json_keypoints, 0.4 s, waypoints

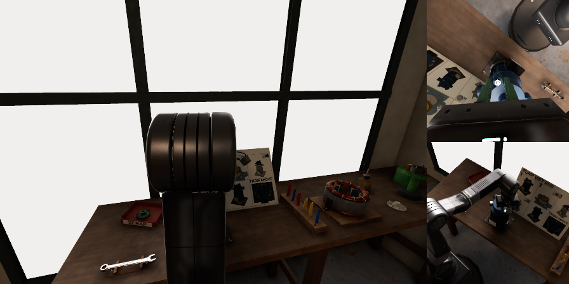R 488 -101 981, 0 0 -100, -75 66 0, 26. Base. Camera -76 -9 1350, 95 -9 -30, -10 -100 0
{"arm": {"points": [487.2, -101.5, 1101.2, 504.9, -116.6, 981.2, 470.2, -86.3, 981.1]}, "base": [0.0, 0.0, 0.000]}

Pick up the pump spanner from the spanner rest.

{"arm": {"points": [471.6, -48.9, 1132.2, 495.2, -56.5, 1012.2, 448.6, -41.0, 1012.1]}}
